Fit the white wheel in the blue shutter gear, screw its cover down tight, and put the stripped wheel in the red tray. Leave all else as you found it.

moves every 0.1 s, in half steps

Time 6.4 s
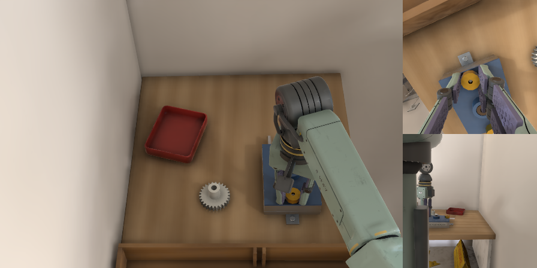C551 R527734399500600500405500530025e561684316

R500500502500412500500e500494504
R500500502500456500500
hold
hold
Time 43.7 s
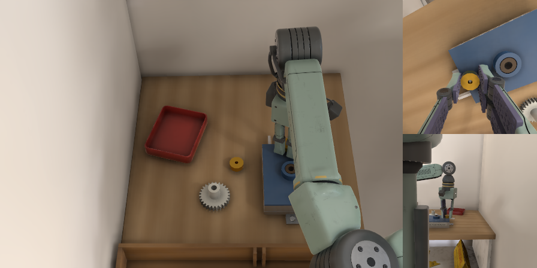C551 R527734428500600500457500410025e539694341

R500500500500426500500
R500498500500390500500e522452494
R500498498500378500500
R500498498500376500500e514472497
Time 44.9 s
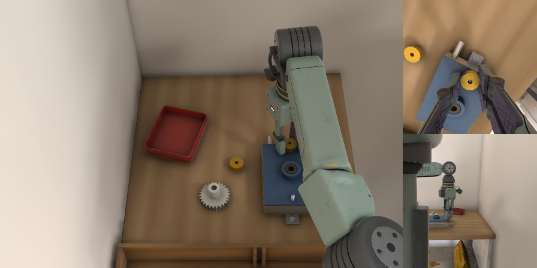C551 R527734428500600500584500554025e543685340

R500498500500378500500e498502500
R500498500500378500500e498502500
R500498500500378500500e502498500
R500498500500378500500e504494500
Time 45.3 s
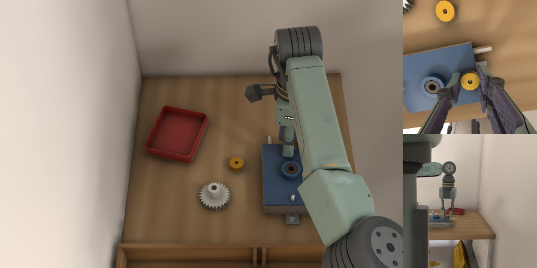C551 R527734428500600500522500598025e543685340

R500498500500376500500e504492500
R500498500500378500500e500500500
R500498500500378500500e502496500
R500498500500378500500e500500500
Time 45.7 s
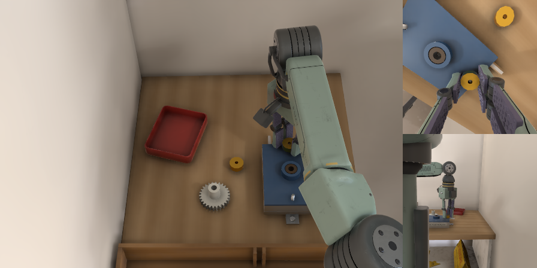C551 R527734428500600500429500571025e544684340

R500498500500374500500e506488500
R500498500500402500500
R500498500500452500500
R500498500500486500500
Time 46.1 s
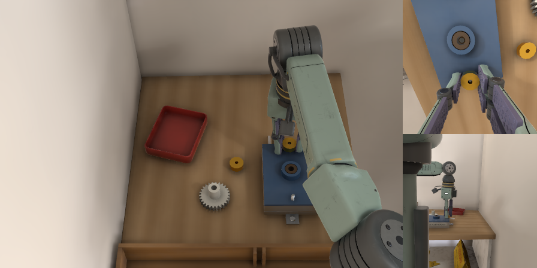C551 R527734428500600500403500523025e545681340

hold
hold
R500498500500500500510
R500498500500500500509
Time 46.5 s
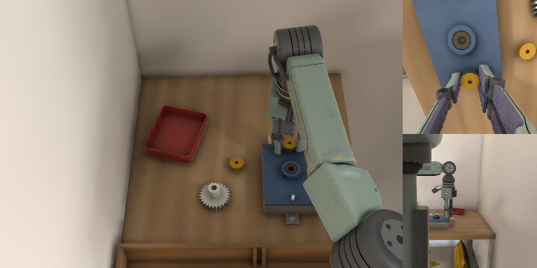C551 R527734428500600500402500521029e545681340

hold
hold
R500502500500528500500
R500500500500576500500
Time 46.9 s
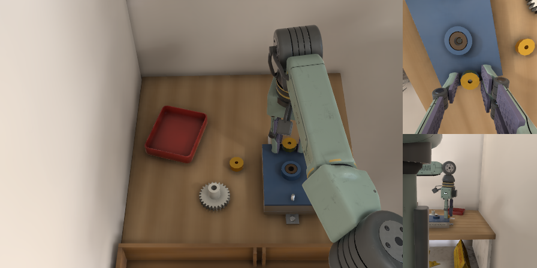C551 R527734428500600500406500535034e545682340

R500500500500610500500e476548502
R500500500500622500500
R500502500500622500500
R500500500500624500500e488524505
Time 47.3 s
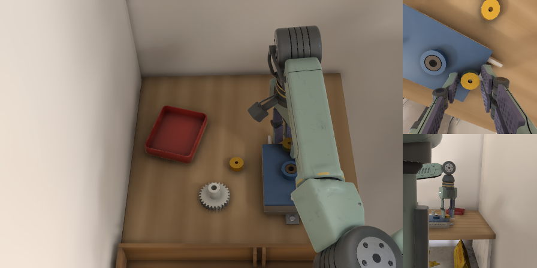C551 R527734428500600500457500590034e540691341

R500500500500624500500e494514502
R500500500500622502500e500500500
R500502500500622500500e498504502
R500500500500622500500e500500500
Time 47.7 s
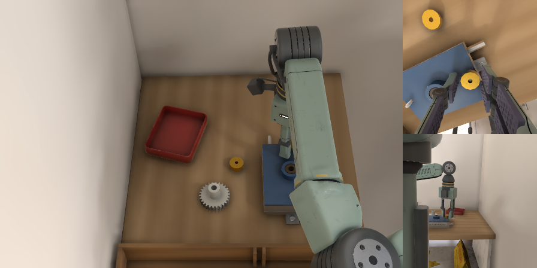C551 R527734428500600500554500584034e540693341

R500500500500622500500e498506500
R500500500500624500500e502496500
R500500502500622500500e500500500
R500500500500622500500e504492498
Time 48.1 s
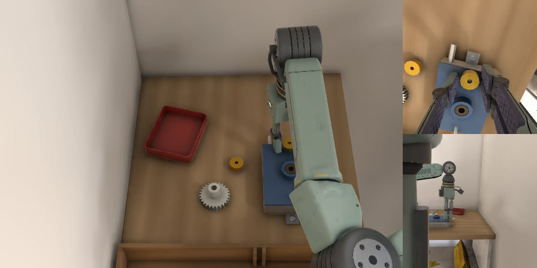C551 R527734428500600500599500510034e540693341

R500500500500622500500e498502502
R500500500500622500500e502494500
R500500500500624500500
R500500500500624500500e500500500
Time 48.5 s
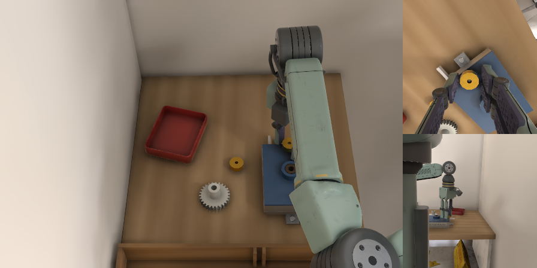C551 R527734428500600500570500428034e540693341

R500500500500624498500e498504500
R500500500500622500500e504490500
R500500500500622500500
R500500500500626500500e500500500
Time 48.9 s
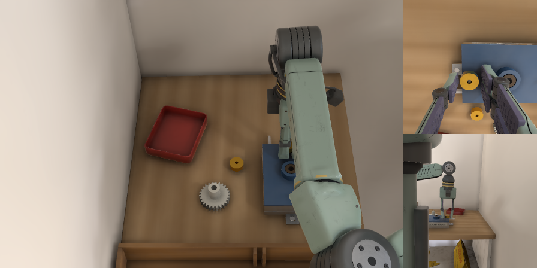C551 R527734428500600500499500400034e540694341

R498500500500596500466e502494500
R500500500500548500500
R500500500
hold
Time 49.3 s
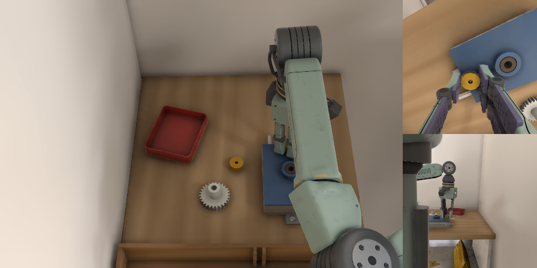C551 R527734428500600500456500410026e540694341

hold
hold
hold
hold
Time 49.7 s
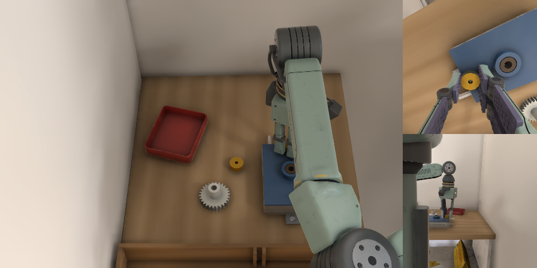C551 R527734428500600500456500410025e540694341

R500500498500472500500
R500500498500424500500
R500500498498390500500
R500500498498376500500
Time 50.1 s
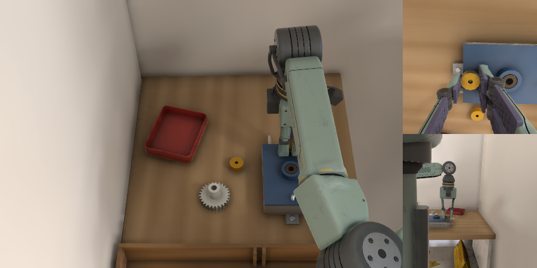C551 R527734428500600500511500401025e542689341

R500500498500376500500e514472497
R500500498498374500500e510480499
R500500498498376500500e502496500
R502500498500376500500e500500500
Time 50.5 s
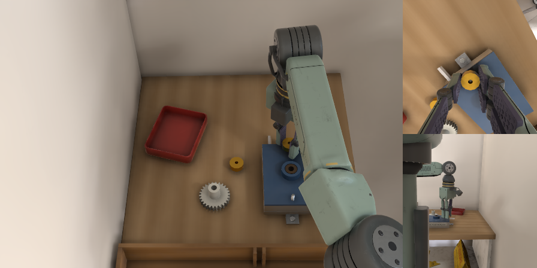C551 R527734428500600500585500447025e544685340

R502500498500374500500e500500500
R502500498500376500500e498504500
R502500498500376500500e502496500
R502500500500378500500e500500500
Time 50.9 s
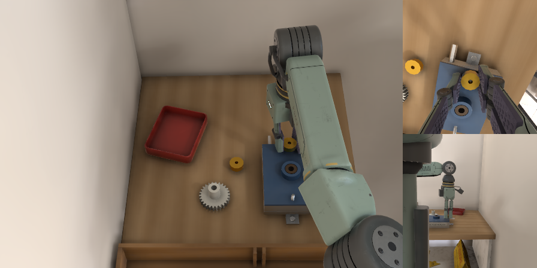C551 R527734428500600500594500533025e544684340

R502500500500376500500e500500500
R502500500500374500500e498504500
R502500500500376500500e498502500
R502500500500378500500e502496500
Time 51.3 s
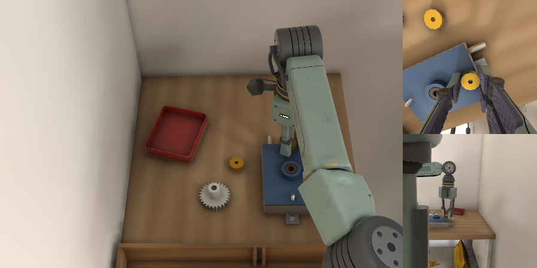C551 R527734428500600500542500591025e544685340

R502500500500378500500e500502500
R500500500500374500500e502498500
R500500502500376500500e498502500
R500500502500376500500e500498500
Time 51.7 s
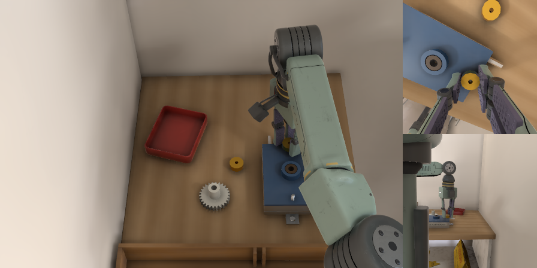C551 R527734428500600500446500584025e544684340

R500500502500376500500e500500500
R500500500500376500500
R500500500500404500500e514474499
R500500500500452500500
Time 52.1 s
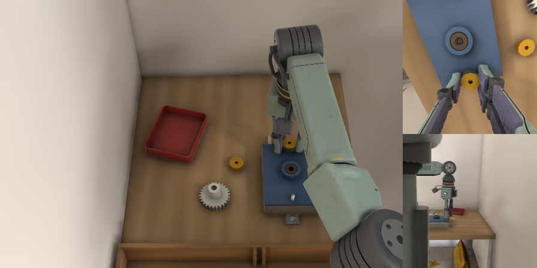C551 R527734428500600500403500524025e545681340

hold
R498500500500498500500
hold
R498500500500500500510
R498500500500500500509
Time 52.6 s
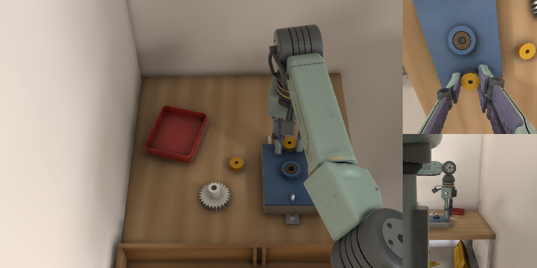C551 R527734428500600500402500522025e546681340

hold
hold
R502500500500526500500
R502500500500574500500
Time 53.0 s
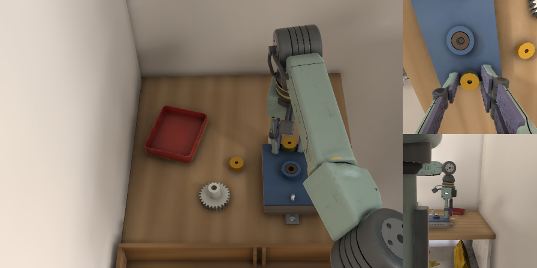C551 R527734428500600500404500528034e545681340

R500500500500612500500
R498500500500624500500e474552504
R500500502500626500500
R500502502500624500500e484536505
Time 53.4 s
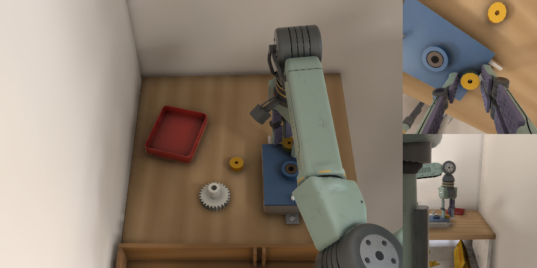C551 R527733428500600500457500590034e541691341

R500502500500622500500e494514502
R500500500500622500500e498504500
R500500500500622500500e500500500
R500500500500622500500e504492498
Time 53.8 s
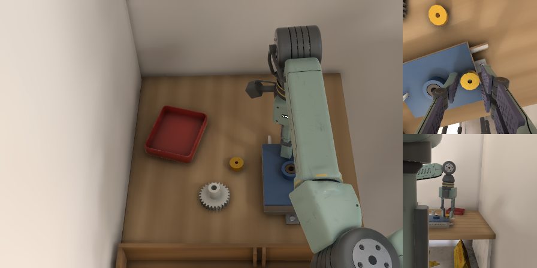C551 R527734428500600500543500590034e540693341

R500500500500624500500e500498502
R500500500500624500500e500498500
R500500500500624500500e498506500
R500500500500624500500e502498498
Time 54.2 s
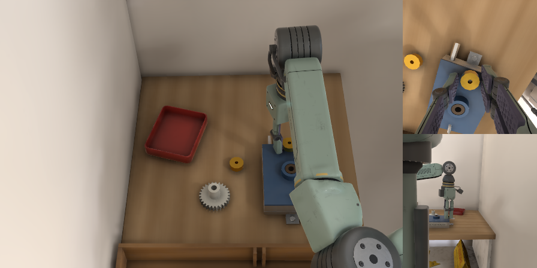C551 R527734428500600500598500521034e540693341

R500500500500622500500e498506500
R500500500500622500500e500498500
R500500500500622498500e500500500
R500500500500622500500e502496500
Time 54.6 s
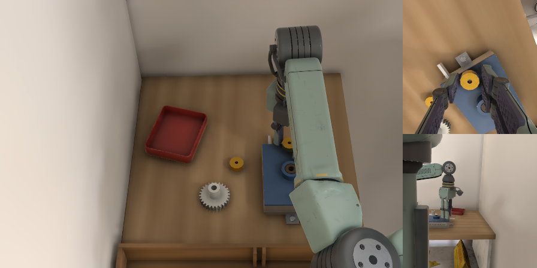C551 R527734428500600500578500437034e540693341

R500500500500624500500e498506500
R500500500500624500500e502494500
R500502500500626500500e498506500
R500500500500624500500e502496500
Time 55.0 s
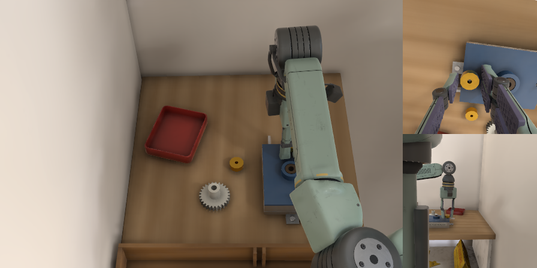C551 R527734428500600500511500401034e540693341

R500500500500598500466e502496500
R500500500500550500500
hold
R500500500
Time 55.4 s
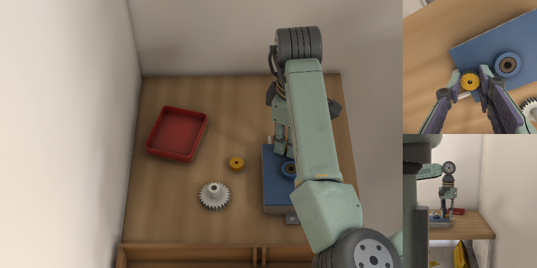C551 R527734428500600500456500410027e540693341

hold
hold
hold
hold
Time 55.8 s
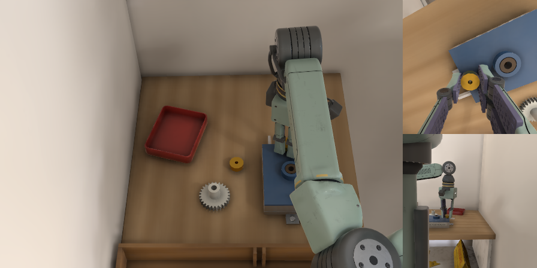C551 R527734428500600500456500410025e540693341

R500500500500474500500
R500500500500426500500
R500500500500390500500
R500500498500378500500
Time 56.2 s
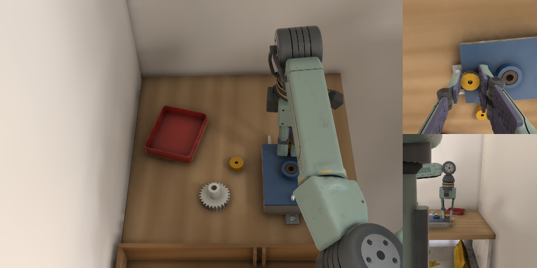C551 R527734428500600500500500400025e542688340

R500500498500376500500e512474499
R500500498498374500500e504490500
R500500498500376500500e500498500
R500500498500376500500e498504500
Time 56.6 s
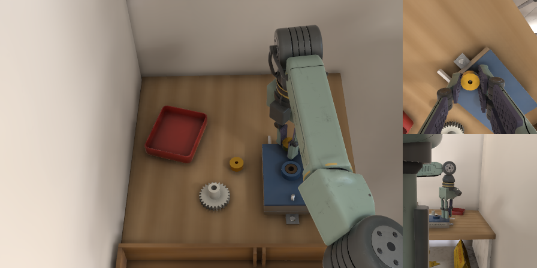C551 R527734428500600500579500439025e544685340

R500500498500378500500e500500502
R500500498500376500500e498506500
R502500498500376500500e502498498
R502500498500378500500e500500500
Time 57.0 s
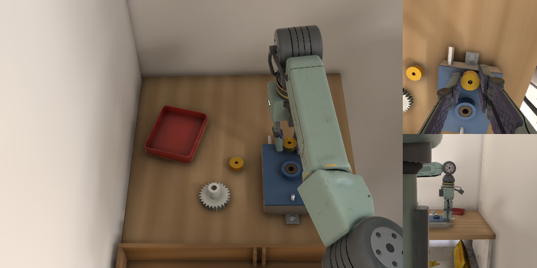C551 R527734428500600500598500522025e543685340

R502500500500374500500e498502500
R502500500500374500500e500500500
R502500500500376500500e502496500
R502498500500376500500e504492500
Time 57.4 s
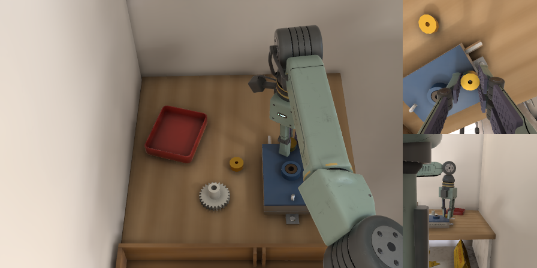C551 R527734428500600500542500591025e544685340

R502498500500378500500e500500500
R502498500500378500500e502498500
R502498500500376500500e498504500
R500498500500378500500e500500500
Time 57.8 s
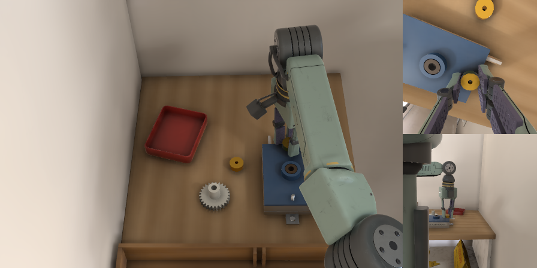C551 R527734428500600500455500589025e544684340

R500498500500378500500e500498500
R500498500500378500500
R500498500500404500500
R500498500500452500500
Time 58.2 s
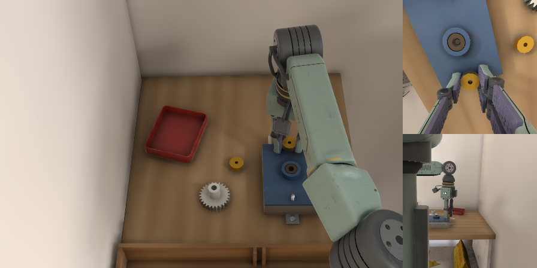C551 R527734428500600500406500534025e546680340

hold
hold
hold
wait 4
R500498500500500500510
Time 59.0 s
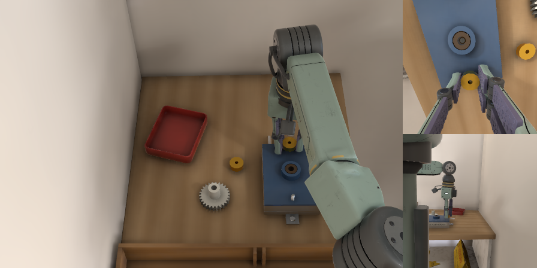C551 R527734428500600500402500522025e546680340

R500498500500500500509
hold
hold
R500500500
hold
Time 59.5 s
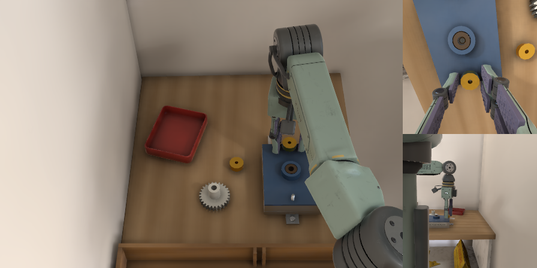C551 R527733428500600500402500522034e546680340

R500500500500526500500e490518501
R500500500500572500500
R500500500500606500500
R500500500500618500500
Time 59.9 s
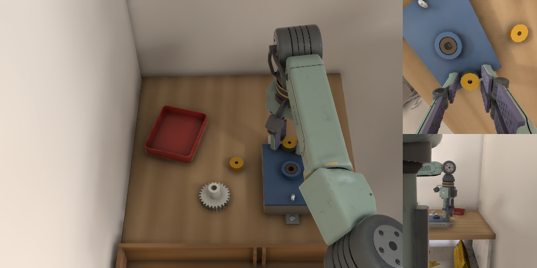C551 R527733428500600500421500561034e543685340

R500500502500620500500e476550506
R500502500500620500500
R500502500500618500500e494516502
R500500500500618500500
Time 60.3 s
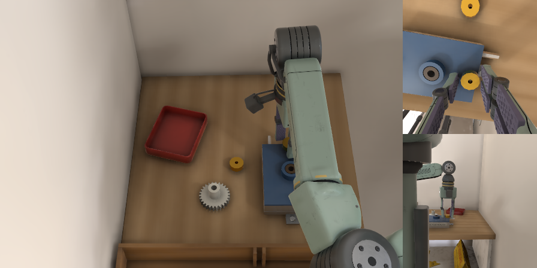C551 R527733428500600500485500599034e540693341

R500498500500616500500e502494500
R500500500500620500500e500500500
R500500500500618500500e504490498
R500502502500620500500
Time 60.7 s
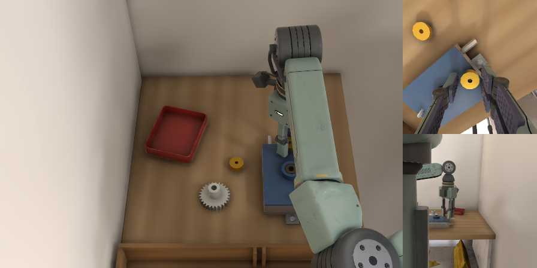C551 R527733428500600500572500569034e540693341

R500500500500620500500e502494500
R500500500500620500500
R500498498500618500500e504492498
R500500500500616500500e500500500
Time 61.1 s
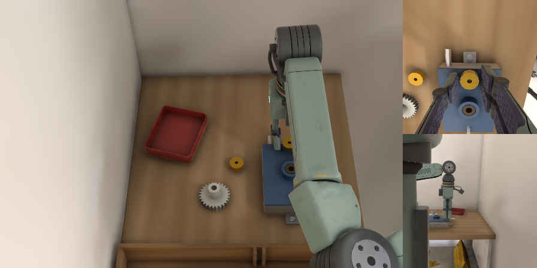C551 R527733428500600500599500489034e540693341

R500500500500618500500e504492498
R500500502500620500500e498506500
R500500500500618500500e502496498
R500500500500618500500e498504500
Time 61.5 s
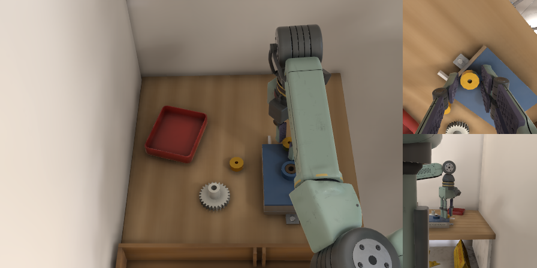C551 R527733428500600500565500424034e540693341

R500500500500620500500e502496498
R500502500500618498500e498504502
R500500500500618500500e502494500
R500500500500616500500e498504500
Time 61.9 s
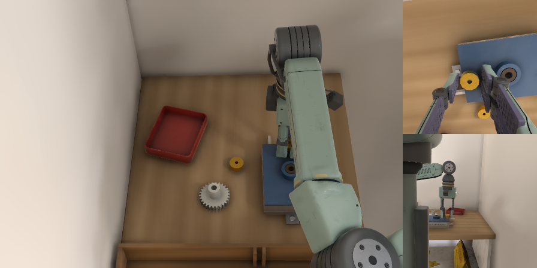C551 R527733428500600500474500404034e540693341

R500500500500594500466e500500500
R500500500500556500500
R500500500500522500500
R500500500
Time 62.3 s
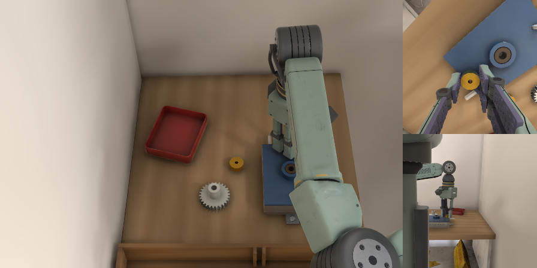C551 R527733428500600500434500425027e540693341

hold
hold
hold
hold
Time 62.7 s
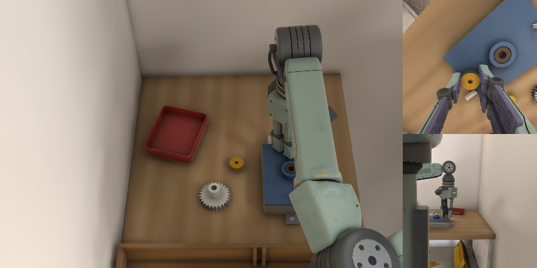C551 R527733428500600500433500426025e540694341

R498500498500452500500
R498500498500402500500
R500498498498380500500
R500498498498378500500
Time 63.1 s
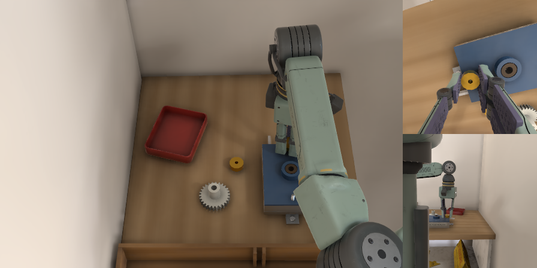C551 R527733428500600500482500402025e542688341

R500498498500380500500e514474495
R500498498500380500500e506490500
R500498498498378500500e500498502
R500498498498376500500e498502500
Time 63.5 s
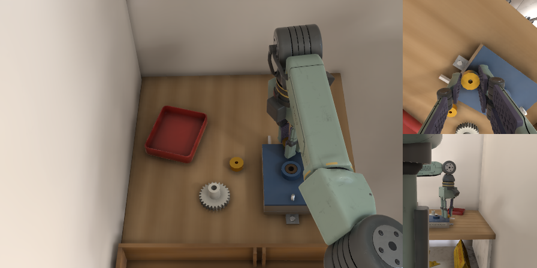C551 R527733428500600500554500416025e544684340

R500498498500380500500e502496500
R502498498500380500500e498504500
R502498498500380500500e500500500
R502496498500380500500e498502500
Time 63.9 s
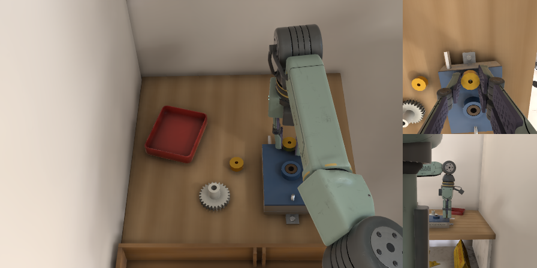C551 R527733428500600500599500488025e544685340

R502496500500380500500e500500502
R502496500500380500500e500498502
R502496500500380500500e502494502
R502496500500382500500e504492500
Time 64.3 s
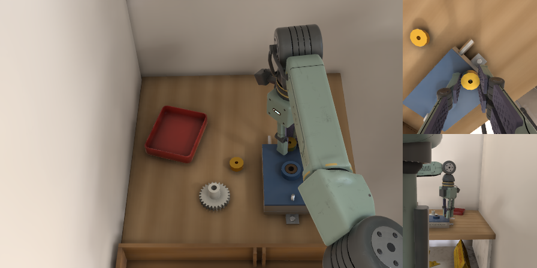C551 R527733428500600500565500576025e544685340

R502496500500382500500e500500502
R500496500500378500500e502494502
R500496500500380500500e498502502
R500496500500382500500e500498502
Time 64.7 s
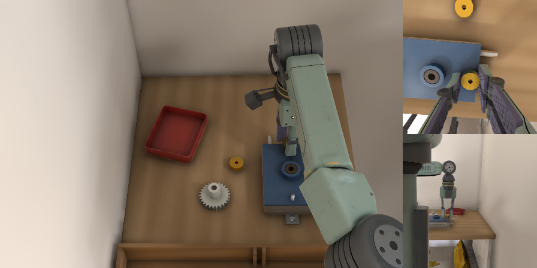C551 R527733428500600500484500599025e544684340

R500494500500380500500e498500504
R500494502500378500500e502492502
R500494500500378500500e502494502
R500494500500388500500
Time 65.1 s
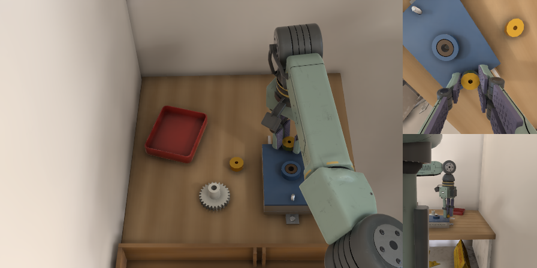C551 R527732428500600500414500552025e544684340

R500500500500428500500
R500500500500474500500
hold
hold
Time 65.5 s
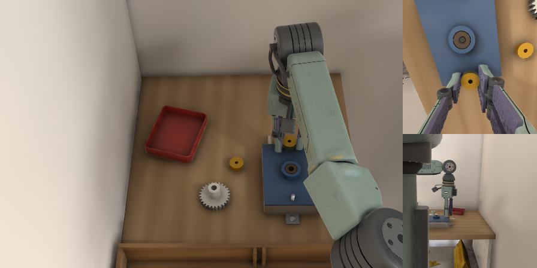C551 R527732428500600500402500522025e546681340

R500500500500500500500
hold
R500490500
R500474500e500496502
R487464507500506500500
R464464521500518500500
